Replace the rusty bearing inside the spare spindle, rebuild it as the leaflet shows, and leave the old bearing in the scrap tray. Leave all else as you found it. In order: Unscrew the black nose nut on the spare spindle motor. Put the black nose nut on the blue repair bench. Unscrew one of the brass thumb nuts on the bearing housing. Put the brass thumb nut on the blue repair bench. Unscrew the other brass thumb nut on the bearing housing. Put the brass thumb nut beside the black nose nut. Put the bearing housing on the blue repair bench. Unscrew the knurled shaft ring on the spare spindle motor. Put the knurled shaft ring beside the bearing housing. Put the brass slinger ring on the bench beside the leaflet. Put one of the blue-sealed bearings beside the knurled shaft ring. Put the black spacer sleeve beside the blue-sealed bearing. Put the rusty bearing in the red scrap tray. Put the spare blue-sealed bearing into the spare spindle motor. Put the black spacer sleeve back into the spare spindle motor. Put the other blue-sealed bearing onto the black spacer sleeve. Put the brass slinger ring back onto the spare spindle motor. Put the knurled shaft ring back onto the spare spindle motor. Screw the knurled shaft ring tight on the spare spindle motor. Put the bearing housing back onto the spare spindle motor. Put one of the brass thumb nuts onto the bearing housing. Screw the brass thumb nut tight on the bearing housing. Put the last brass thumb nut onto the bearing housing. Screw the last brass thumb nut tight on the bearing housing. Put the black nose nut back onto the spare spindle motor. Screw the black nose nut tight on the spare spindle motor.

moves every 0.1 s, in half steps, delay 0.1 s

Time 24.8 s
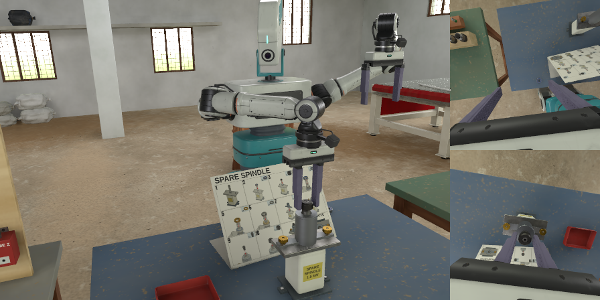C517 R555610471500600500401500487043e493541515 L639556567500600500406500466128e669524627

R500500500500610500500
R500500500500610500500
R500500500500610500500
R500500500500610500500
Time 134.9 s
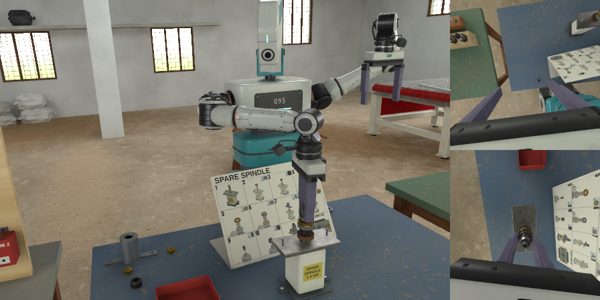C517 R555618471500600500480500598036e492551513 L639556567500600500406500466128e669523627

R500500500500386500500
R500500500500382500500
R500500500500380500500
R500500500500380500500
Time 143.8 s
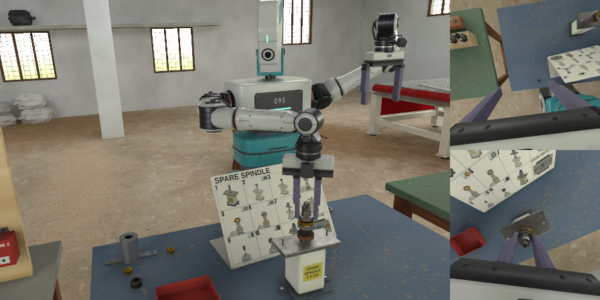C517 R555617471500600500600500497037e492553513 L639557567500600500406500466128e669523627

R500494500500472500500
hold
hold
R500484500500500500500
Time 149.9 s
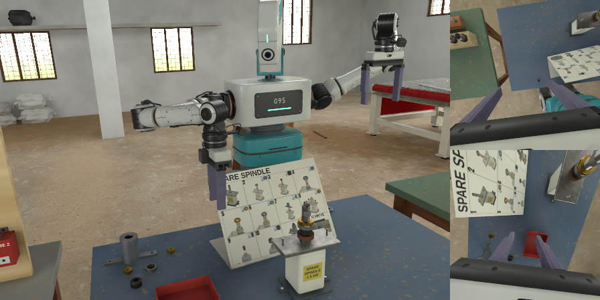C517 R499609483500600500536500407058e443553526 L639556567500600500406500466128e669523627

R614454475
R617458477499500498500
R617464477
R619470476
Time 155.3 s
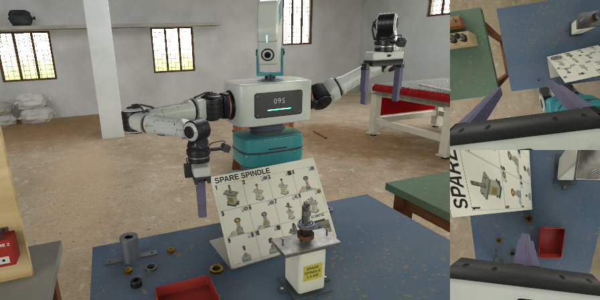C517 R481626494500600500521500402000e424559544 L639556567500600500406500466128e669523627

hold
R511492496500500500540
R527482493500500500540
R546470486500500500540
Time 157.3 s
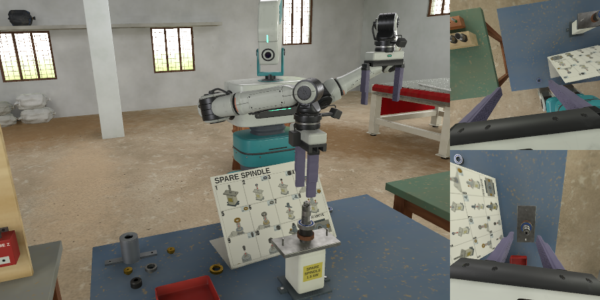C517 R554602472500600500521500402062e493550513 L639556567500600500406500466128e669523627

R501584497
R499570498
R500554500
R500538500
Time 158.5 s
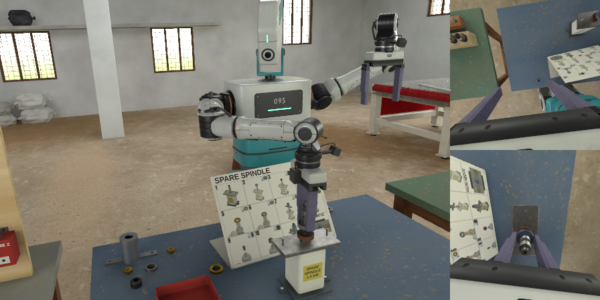C517 R554624471500600500521500402046e492559512 L639556567500600500406500466128e669523627

R500496500500500500490
R500484500
R500468500
R501458502
R501450502
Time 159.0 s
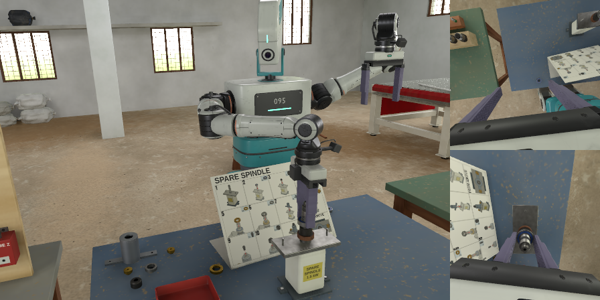C517 R554619471500600500521500402046e492556513 L639556567500600500406500466128e669523627

R500440500
R500436500
R500446500
R500462500
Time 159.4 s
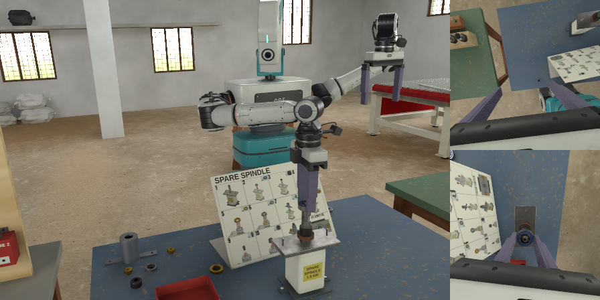C517 R555606471500600500521500402046e493550513 L639556567500600500406500466128e669523627

R498480501
hold
R500500500
hold
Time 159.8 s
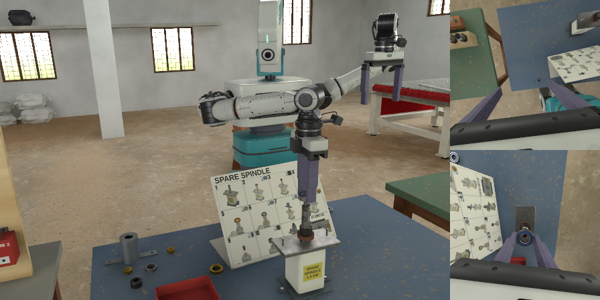C517 R554603471500600500521500402046e493549513 L639556567500600500406500466128e669523627

R498498501
R486492503
R469486502
R442488503
R418498507502502499500
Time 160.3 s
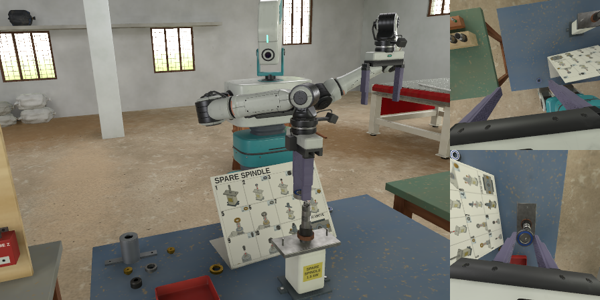C517 R548601472500600499521500402046e486548513 L639557567500600500406500466128e669523627

R395510509
R381520509500502500500
R377526511501502502500
R379532510503504501500
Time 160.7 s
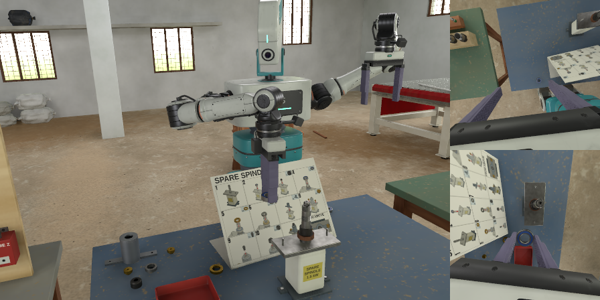C517 R523604474500600499519499402046e462552517 L639556567500600500406500466128e669523627

R381538509
R382542509
R385546510501502502500
R385552510e425514553
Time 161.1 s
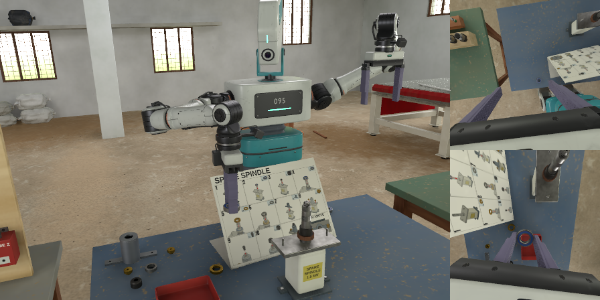C517 R497614476500600500517500401046e442557527 L639556567500600500406500466128e669523627

R389558509500502500500e430512556
R393562509500504500500
R398570510
R401576507
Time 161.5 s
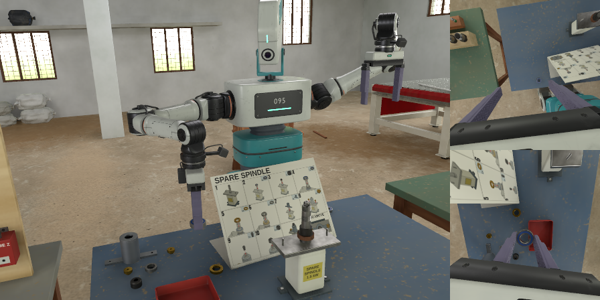C517 R473628478500600500515500401046e429560539 L639556567500600500406500466128e669523627

R407582507500502500500
R416590508500504500500
R428600506
R442604503
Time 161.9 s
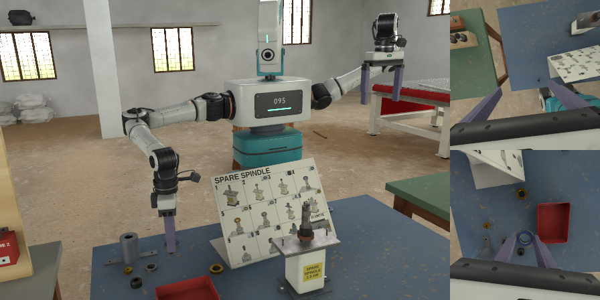C517 R455648480500600500513500401046e423563546 L639556567500600500406500466128e669523627

R459598504498502501500
R475588502
R489568499
R497548499
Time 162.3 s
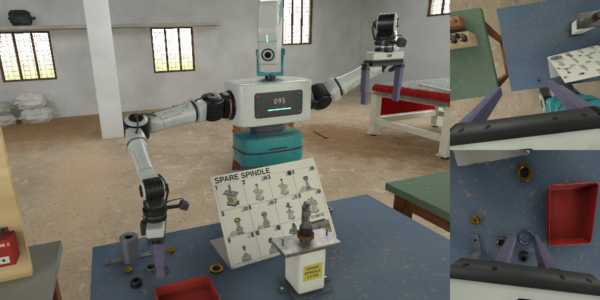C517 R448667480500600500513500401046e425568544 L639556567500600500406500466128e669523627

R500532500
R500522500
R500512500
hold
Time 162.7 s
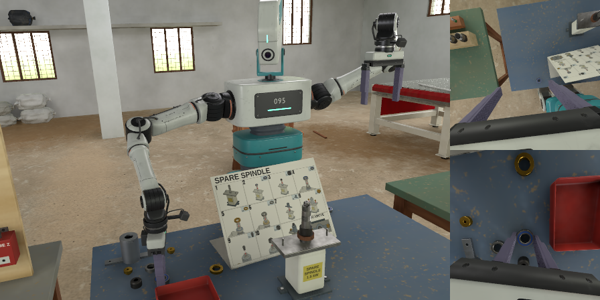C517 R448672480500600500512500401046e426570543 L639556567500600500406500466128e669523627

R500504500500500500500
hold
R500504500500500500515
hold
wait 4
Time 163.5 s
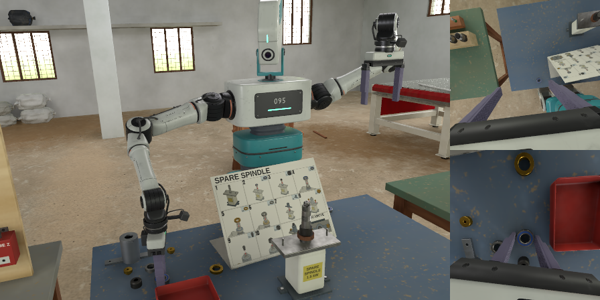C517 R448673480500600500512500401061e426570543 L639557567500600500406500466128e669523627

R501496502
R501482502
R502464499500500500488
R508438497
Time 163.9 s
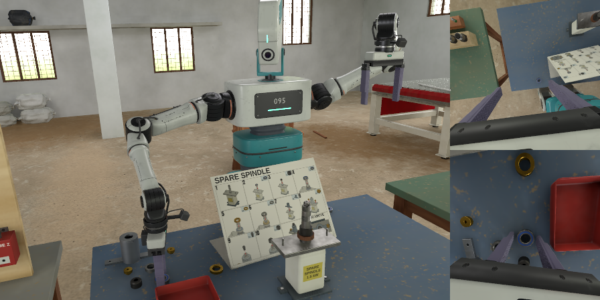C517 R448670480500600500512500401061e425569544 L639556567500600500406500466128e669523627

R518418498
R537404498e493472504
R554396496
R570398493
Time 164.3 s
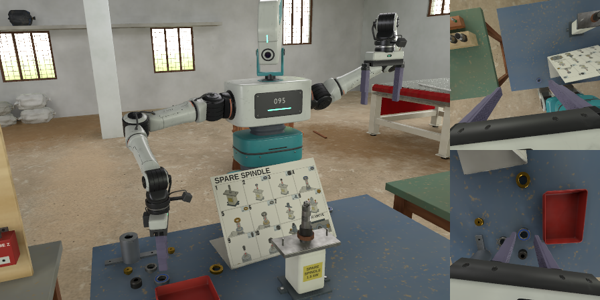C517 R454651480500600499512499401049e423563545 L639556567500600500406500466128e669523627

R580406494
R587412493
R591418494
R597422492
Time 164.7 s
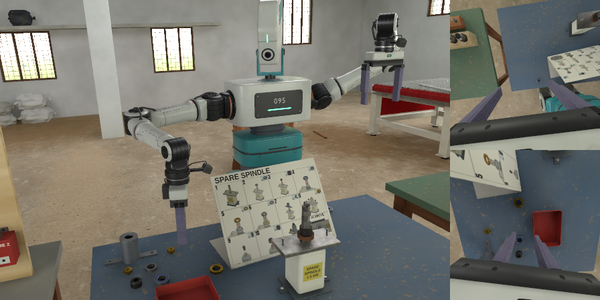C517 R472631478500600500512500401049e429561538 L639556567500600500406500466128e669523627

R600426491e554476448 Le499500498
R603430492
R605432491
R607438491
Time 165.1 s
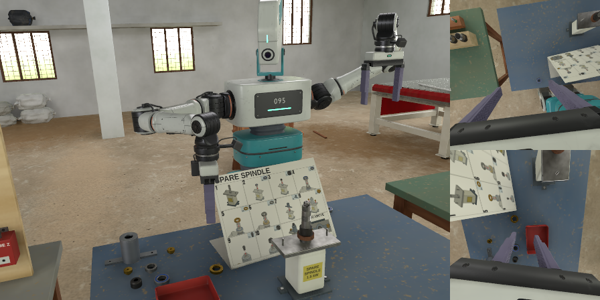C517 R494615476500600500512500401049e442556526 L639556567500600500406500466128e669523627

R611442491
R613446491
R613450491
R616458492
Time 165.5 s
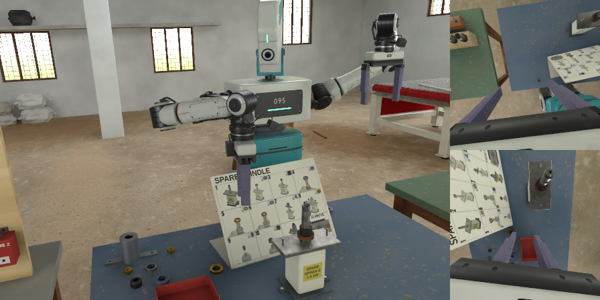C517 R518602474500600500512500401049e462550517 L639556567500600500406500466128e669523627

R618466491
R615478490
R609492490
R586516492
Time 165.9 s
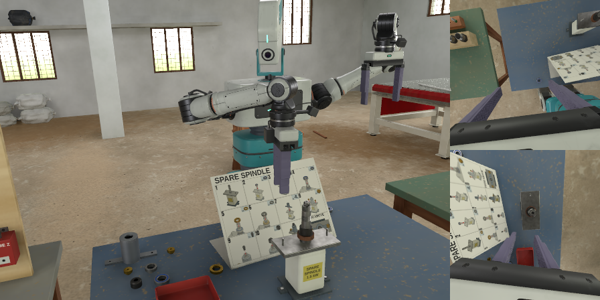C517 R544595472500600501512501401049e487546513 L639556567500600500406500466128e669523627

R559538492
R528564495
R509582497
R502592499
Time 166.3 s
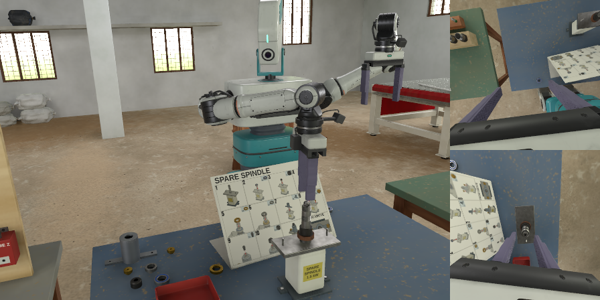C517 R555606472499600501512501401049e494552513 L639556567500600500406500466128e669523627

R500592500
R500578500
R500560500
R500542500
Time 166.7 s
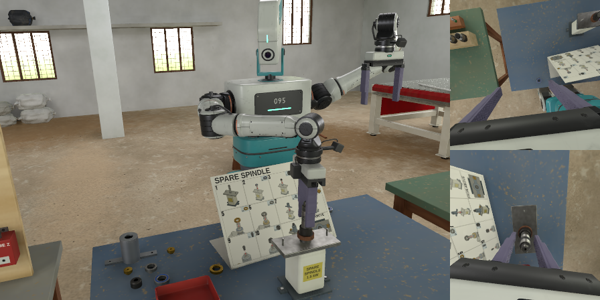C517 R555624471500600500512500401049e492560512 L639556567500600500406500466128e669523627

R499528498
hold
R500502500500502500460
R500500500500502500460
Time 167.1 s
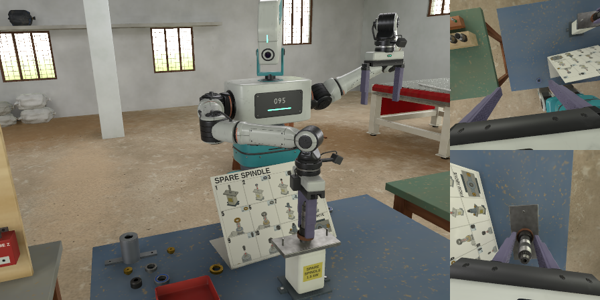C517 R555629471500600500512500401049e492562513 L639556567500600500406500466128e669523627

R500500500500500500460
R500500500500498500460
R500500500500500500490
R500500500500500500490
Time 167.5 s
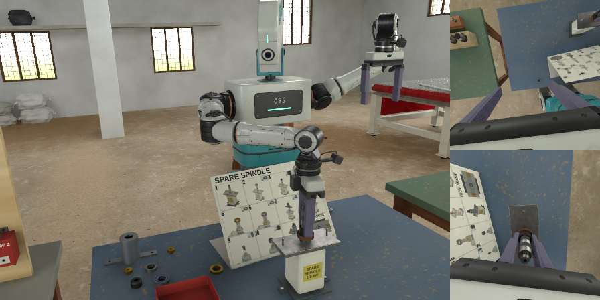C517 R555629471500600500512500401033e492562513 L639556567500600500406500466128e669523627

R500498500500500500490
R500486500
R500470500
R500460500
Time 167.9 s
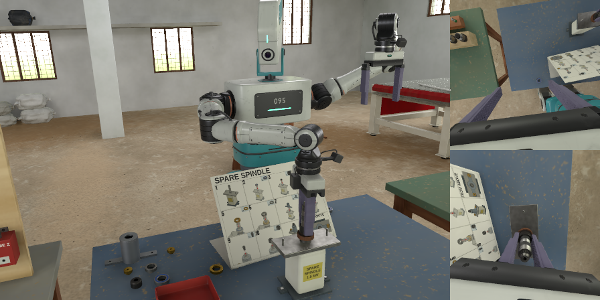C517 R555626471500600500512500401033e492560512 L639556567500600500406500466128e669523627

R500454500
R500446500
R501440502
R501436502
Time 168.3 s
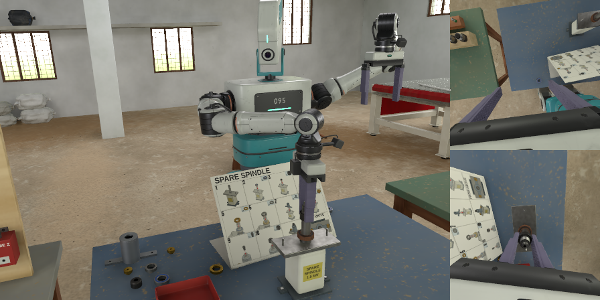C517 R555614471500600500512500401033e492555513 L639556567500600500406500466128e669523627

R500440500
R500452500
R500466500
R500482500
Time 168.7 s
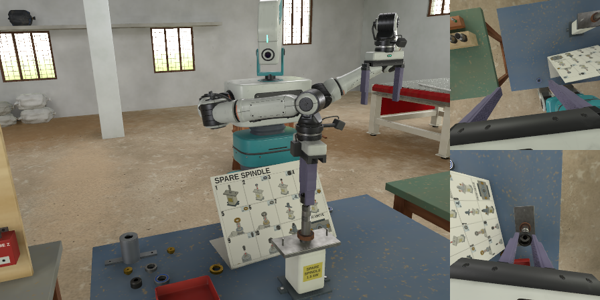C517 R555604471500600500512500401033e494550513 L639556567500600500406500466128e669523627

hold
hold
hold
R488490502
R470484504
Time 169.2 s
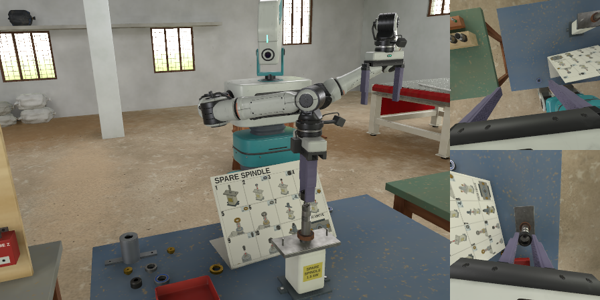C517 R554603472500600500512500401033e493549513 L639556567500600500406500466128e669523627

R444490509
R418502513
R398516518e389508511
R386526520
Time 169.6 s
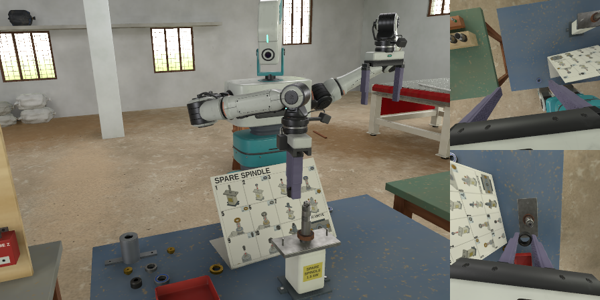C517 R540602474500600499512499401033e475550514 L639557567500600500406500466128e669523627

R383534521
R383542521
R386550518
R388556518
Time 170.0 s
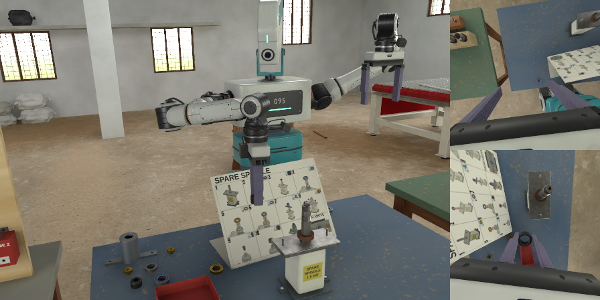C517 R515610478500600500512500401033e451555521 L639556567500600500406500466128e669523627

R392562518
R396568519500500500500
R402574517
R408580515
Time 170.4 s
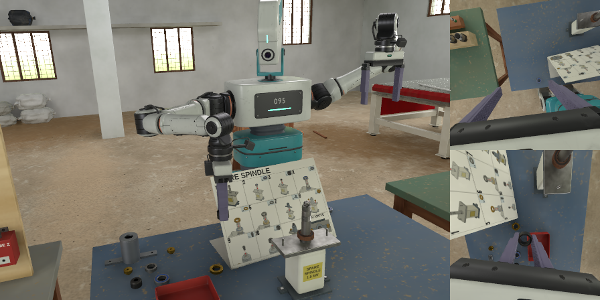C517 R491624482500600500512500401033e433560534 L639556567500600500406500466128e669523627

R416590514
R424598513
R436604509
R448608507
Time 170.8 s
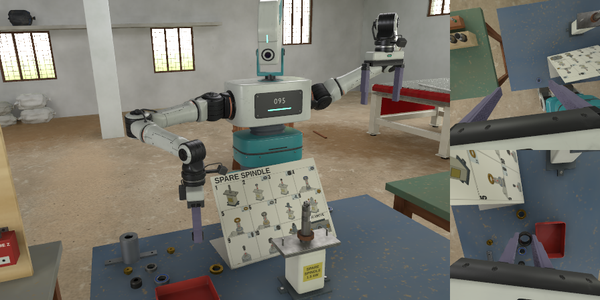C517 R474645485500600500512500401033e426565542 L639556567500600500406500466128e669523627

R464602506e502514499
R480588505
R492564501
R496548501
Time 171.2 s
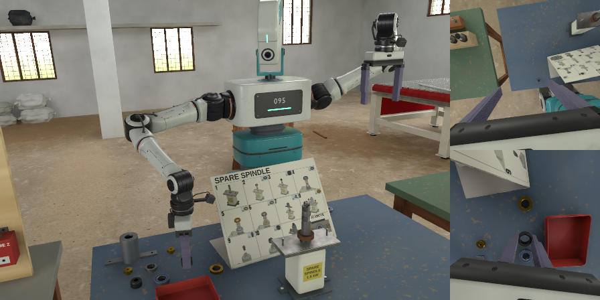C517 R467666486500600500512500401033e427568542 L639556567500600500406500466128e669523627

R500532500
R500522500
R500512500
hold
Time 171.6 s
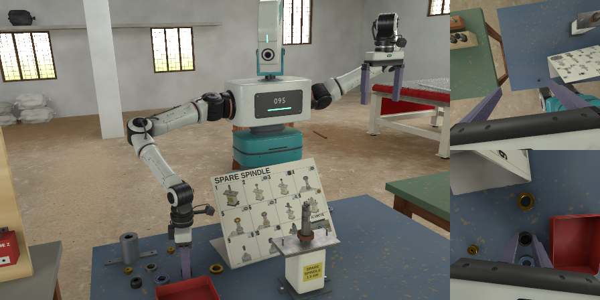C517 R467672486500600500512500401033e428570540 L639556567500600500406500466128e669523627

hold
hold
R500504500500500500516
hold
hold
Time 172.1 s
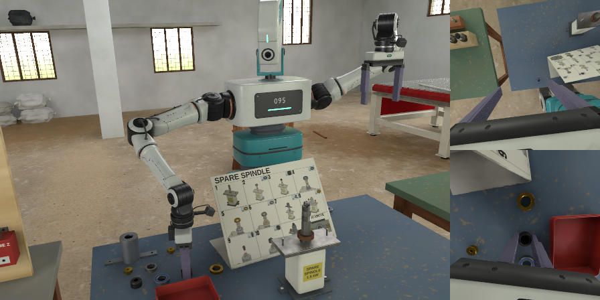C517 R467672486500600500512500401033e428570540 L639557567500600500406500466128e669523627

hold
hold
hold
R500490500
R500474500
